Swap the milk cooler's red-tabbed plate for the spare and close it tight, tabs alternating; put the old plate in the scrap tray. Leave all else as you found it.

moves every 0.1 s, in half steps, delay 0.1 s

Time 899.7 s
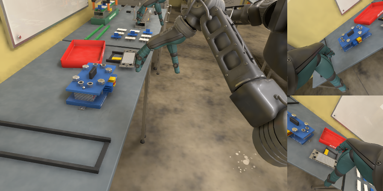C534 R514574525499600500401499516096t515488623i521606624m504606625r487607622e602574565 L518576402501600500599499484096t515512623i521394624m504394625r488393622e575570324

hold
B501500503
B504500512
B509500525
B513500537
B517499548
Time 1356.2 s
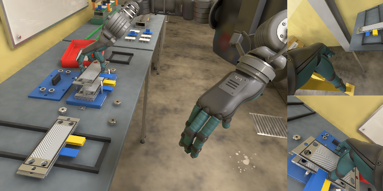C534 R454608454497600500401497515070t515504625i524589625m506589625r490543556e504556539 L539576331501600500585499553096t515512623i521394624m504394625r488393622e634569310

R498502498
hold
R500500500
hold
R500502500502498498500
R500504500
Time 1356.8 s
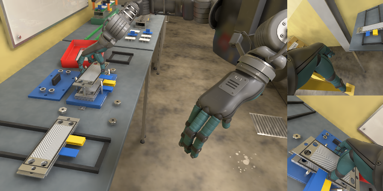C534 R453609454497600500401497515070t515504625i524589625m506589625r490543556e504556539 L539576331501600500585499553096t515512623i521394624m504394625r488393622e633569310

R500506500
R500508500
R498510500
R498508500
R500508500
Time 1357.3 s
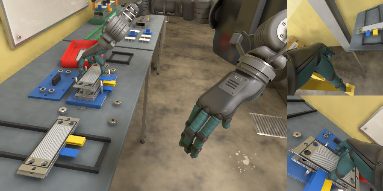C534 R453611454498600501401498514070t515504625i524589625m506589625r490543556e504557539 L539576331501600500585499552096t515512623i521394624m504394625r488393622e633569310

Rt500524499
R500502500
hold
hold
R500506502496500500500
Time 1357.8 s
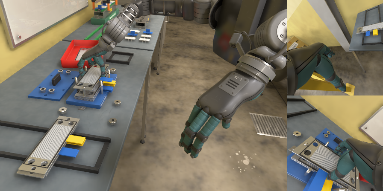C534 R453612454498600501401498514070t515504625i524589625m506589625r490543556e504557539 L539576331501600500585499552096t515512623i521394624m504394625r488393622e633569310

R500512502
R500514502496500500500
R500514500
R500514500
R500516500
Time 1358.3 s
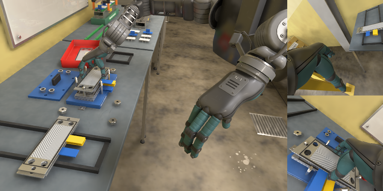C534 R453616454498600498401498514070t515504625i524589625m506589625r490543556e505558540 L539576331501600500585499553096t515512623i521394624m504394625r488393622e633569310

R500514500
R500510500
R498506500
R498504500
R500504500
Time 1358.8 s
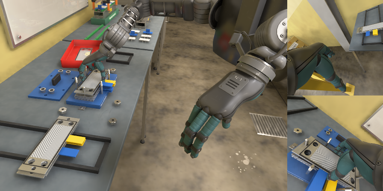C534 R453619454498600498401498514070t514503625i524589625m506589625r490543556e504559540 L539576331501600500585499553096t515512623i521394624m504394625r488393622e633569310

R500502500
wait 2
Rt500512500i500494500m500494500
R500502500500500502500t501500500i500499500m500499500
Rt500498500i500502500m500502500
Rt500496500i500505500m500504500
R502502500m500505500
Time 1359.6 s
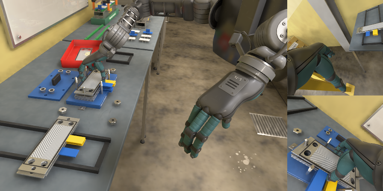C534 R453619454498600498401498514075t514501625i524590625m506590625r490543556e504559539 L539576331501600500585499553096t515512623i521394624m504394625r488393622e633569310

hold
Rt500498500
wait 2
R500500502
Rt501499500
hold
Rt501500501
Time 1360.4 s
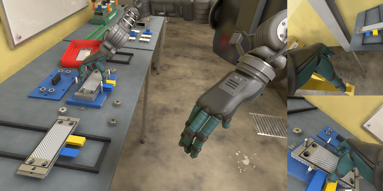C534 R453619454498600498401498514082t514497625i524594625m506594626r490543556e505559540 L539576331501600500585499553096t515512623i521394624m504394625r488393622e633569310

hold
hold
Rt500501500
R500482500
R500452500t499501499
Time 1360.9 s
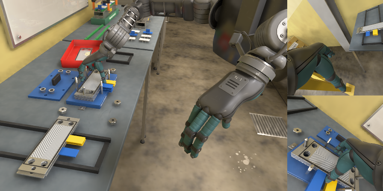C534 R453619454498600498401498514082t515497626i524594625m506594626r490543556e505559540 L539576331501600500585499553096t515512623i521394624m504394625r488393622e633569310

R496434482t499501499i500502500m500502500r500499503
R492438451t500500499r500498506
R486456417502500500500r500498508e457498429
R484480397e450498401
R481496390t500499500r500499504
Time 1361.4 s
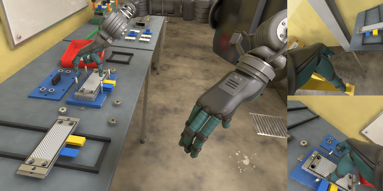C534 R451605442498600499401498514083t515498624i524596625m506596626r490541563e500557532 L539576331501600500585499553096t515512623i521394624m504394625r488393622e633569310

R481500389
R483498389500500500500r500500502
R482500387
R482500387502500500500
R481500390
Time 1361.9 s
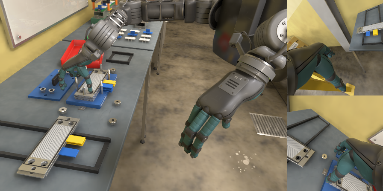C534 R447605413499600500401499514084t515497624i524596625m506596626r490540566e491559503 L539576331501600500585499553096t515512623i521394624m504394625r488393622e633569310

R481500390e506492382
R481500390
R481500390
R481506390
R484518401
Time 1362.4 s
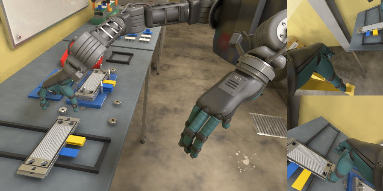C534 R442605383500600501401500515084t515497624i524596625m506596626r490540566e494558471 L539576331501600500585499553096t515512623i521394624m504394625r488393622e633569310

R487538423500500502500
R490548453
R496542480
R496526498
R496512502
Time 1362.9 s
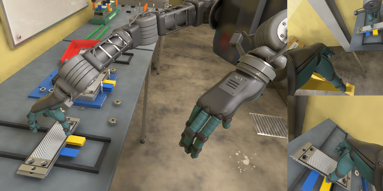C534 R440614369500600501401499515084t515497624i524596625m506596626r490540566e505560447 L539576331501600500585499553096t515512623i521394624m504394625r488393622e633569310

hold
hold
hold
R500514496
R499528492
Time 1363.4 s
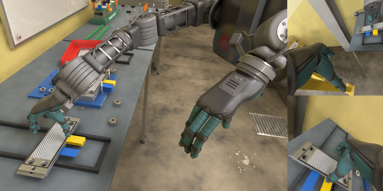C534 R440615369499600501401499515084t515497624i524596625m506596626r490540566e505561447 L539576331501600500585499553096t515512623i521394624m504394625r488393622e633569310

R501532490
R499526492
R500520496
R498516498
R498512500
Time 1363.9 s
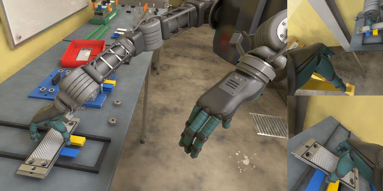C534 R440622367499600501401499515084t515497624i524596625m506596626r490540566e509564443 L539576331501600500585499553096t515512623i521394624m504394625r488393622e633569310

R500508500
R500504504
hold
hold
hold
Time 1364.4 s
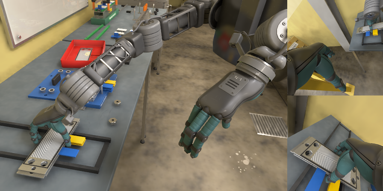C534 R439624368499600501401499515084t515497624i524596625m506596626r490540566e509565443 L539576331501600500585499552096t515512623i521394624m504394625r488393622e633569310

Rt500505500i500495500m500495500
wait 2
Rt500504500i500495500m500495500
Rt500504500i500501500m500495500
Rt500501500i499500500m500500499
Rt500510500i499496500m500497499r500500499
Rt501519500i499491500m500492499r500500497
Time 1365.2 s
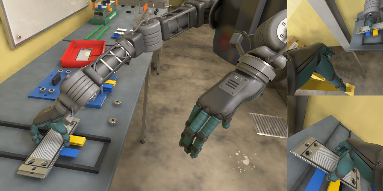C534 R440624367499600501401499515074t515502624i524592625m506591625r490540566e509565443 L539576331501600500585499553096t515512623i521394624m504394625r488393622e633569310

Rt501525499i499488500m500488499
Rt501523499r500500497
R500500502t501525498i500486500m500487499r500500497
hold
Rr500500497
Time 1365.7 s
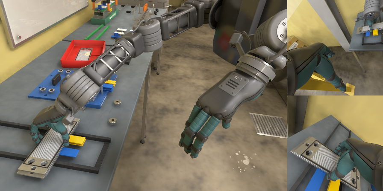C534 R440624368499600501401499515070t515505625i524590625m506590625r490540562e509565443 L539576331501600500585499553096t515512623i521394624m504394625r488393622e633569310

Ri499487500r500500497
hold
R500498500r500501497
R500496500
R500492500
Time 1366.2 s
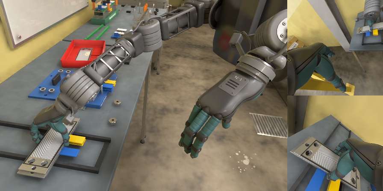C534 R440624368499600501401499515070t515505625i524590625m506590625r490541557e509565443 L539576331501600500585499553096t515512623i521394624m504394625r488393622e633569310

R500488498r500501499
R500482498
R500476500
R500480500
R500490500500502500500
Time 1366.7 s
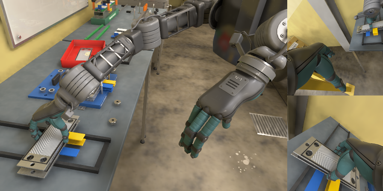C534 R440620368499600501401499515070t515505625i524590625m506590625r490542556e508563444 L539576331501600500585499553096t515512623i521394624m504394625r488393622e633569310

hold
R500498500
hold
R498482502
R500454500e489472509
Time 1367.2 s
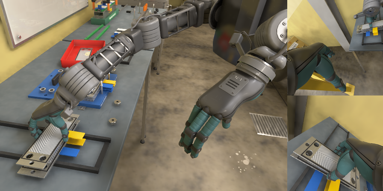C534 R440619368499600501401499515070t515505625i524590625m506590625r490542556e508563444 L539576331501600500585499553096t515512623i521394624m504394625r488393622e633569310

R502434514
R505430542
R511450573
R516476597
R519496609502500498500
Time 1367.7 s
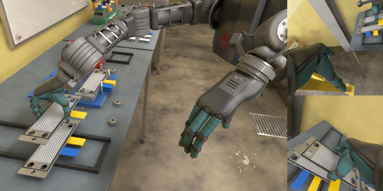C534 R441604378498600501401498515070t515505625i524590625m506590625r490542556e499557458 L539576331500600500585499552096t515512623i521394624m504394625r488393622e633569310

R519500612
R519500610e478502621
R519502612e488500618
R519502610502500498500t502524498r500501500e495496611
R519502610
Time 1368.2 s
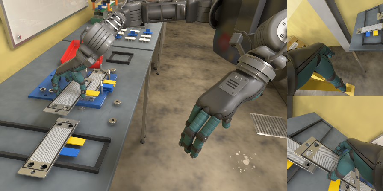C534 R446604407498600501401498515070t515505625i524590625m506590625r490542556e490558490 L539576331501600500585499552096t515512623i521394624m504394625r488393622e634569310

R517500611
R517498611502500500500
R519500610
R519500609
R516504601502500498500
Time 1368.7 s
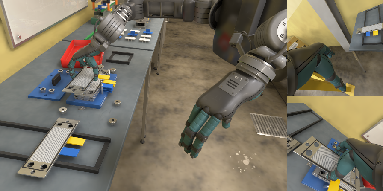C534 R451604437498600502401498515070t516504624i524590625m506590625r490543556e494558519 L539576331500600500585499552096t515512623i521394624m504394625r488393622e633569310

R514512587e537488576
R509520559e528490553
R504524530
R501522508
hold
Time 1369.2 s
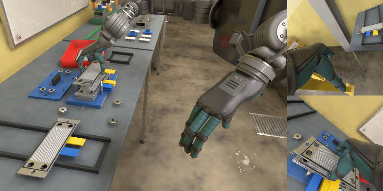C534 R454608453499600503401498515070t516504624i524590625m506590625r490543556e503556537 L539576331501600500585499553096t515512623i521394624m504394625r488393622e634569310

hold
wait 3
R500500500
R498502500500498500500
R498506500
R500510500
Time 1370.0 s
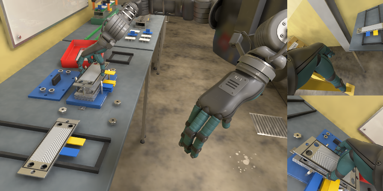C534 R454609453499600503401498514070t516504624i524590625m506590625r490543556e503556537 L539576331501600500585499552096t515512623i521394624m504394625r488393622e633569310

R500510500
R500508500
R500506500
R500506500
R500504500
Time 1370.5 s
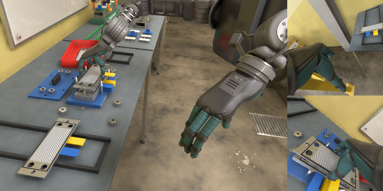C534 R453612453499600503401498514070t516504624i524590625m506590625r490543556e503557537 L539576331501600500585499552096t515512623i521394624m504394625r488393622e633569310

hold
hold
R500508500
R500518500502500502500
R500522500
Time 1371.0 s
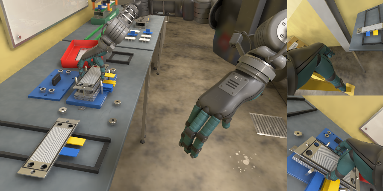C534 R453613453499600503401498514070t516504624i524590625m506590625r490543556e503557537 L539576331501600500585499553096t515512623i521394624m504394625r488393622e633569310

R500520500
R500516502
R500512502
R500508502t500524498
R500506500
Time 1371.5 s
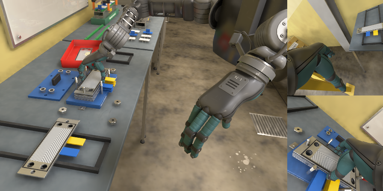C534 R454618453498600504401497514070t516504624i524590625m506590625r490543556e503559537 L539576331501600500585499553096t515512623i521394624m504394625r488393622e633569310

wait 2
R500502502
hold
Rt501519499i499491500m500491499
Rt500506500i500497500m500497500
R500502500t500499500i500501500m500501500
Rt500497500i500503500m500503500
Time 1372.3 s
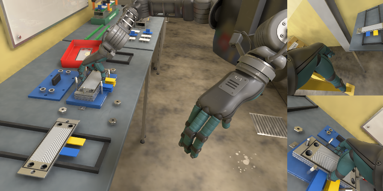C534 R453618453498600504401498514072t515503624i524590625m507590625r490543556e503559537 L539576331501600500585499553096t515512623i521394624m504394625r488393622e633569310

Rt500495500i500505500m500505500
Rt500494500i500506500m500507500r500498504
Rt500494500i500504500m500504500r500499505
R500500500r500499505
Rr500499505
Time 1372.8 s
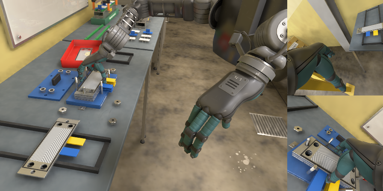C534 R453619453498600504401497514086t515496624i524597625m507597625r490542560e503559537 L539576331501600500585499553096t515512623i521394624m504394625r488393622e633569310

Rt501499500i500499500r500499505
R500498498t501500500r500499504
hold
Rt501501500
hold
Rt501501500
R500496500t501501500
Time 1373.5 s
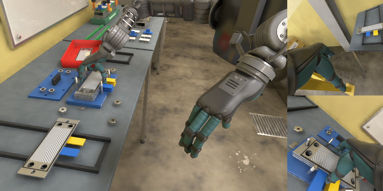C534 R453618453498600504401497514085t515496624i524596625m507597625r490540566e503559536 L539576331501600500585499552096t515512623i521394624m504394625r488393622e633569310

R500472498t501502500
R499446494
R495436472
R490442447t499500500
R486466419e463496430
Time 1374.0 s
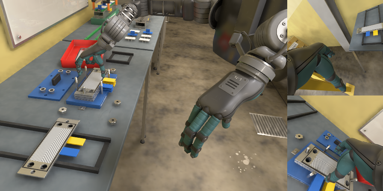C534 R453608450498600504401497514083t516498624i524596625m507597625r490540566e501557535 L539576332501600500585499553096t515512623i521394624m504394625r488393622e633569310

R482488403e462500414
R484500397e464502402
R484500399498500498500
R484500399
R482500397
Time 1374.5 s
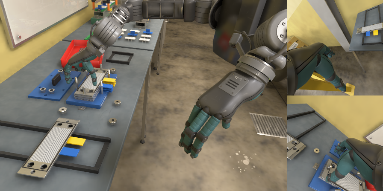C534 R449605424499600503401499514084t515498624i524596625m507597625r490540566e492558512 L539576331501600500585499553096t515512623i521394624m504394625r488393622e633569310

R484500397
R484500397
R482500399498500502500
R482500399e514494398
R482498399498500500500e521492393
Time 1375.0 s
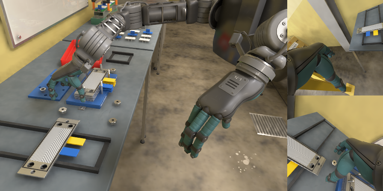C534 R444605397500600503401499514084t515498624i524596625m507597625r490540566e491559484 L539576331501600500585499553096t515512623i521394624m504394625r488393622e633569310

R484500397496500500500e529488388
R484510401
R483516407
R487534429
R492548453498500502500
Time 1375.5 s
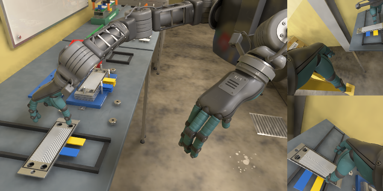C534 R440608371500600501401500514084t515498624i524596625m507597625r490540566e501557454 L539576331501600500585499553096t515512623i521394624m504394625r488393622e633569310

R493546479
R495534495
R496516500
R498506500
hold
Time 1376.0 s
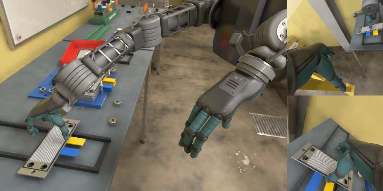C534 R439616367500600501401500514084t515498624i524596625m507597625r490540566e508561443 L539576331501600500585499552096t515512623i521394624m504394625r488393622e633569310

hold
R500514500
R502528500500500502500
R502532500
R502528500
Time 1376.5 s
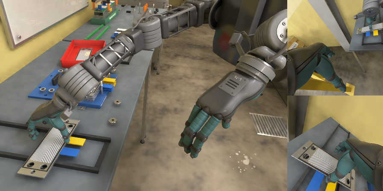C534 R439620367499600501401499514084t515498624i524596625m507597625r490540566e509562443 L539576331501600500585499553096t515512623i521394624m504394625r488393622e633569310

R500522500
R500516500
R500510500
R500508500
R500504498
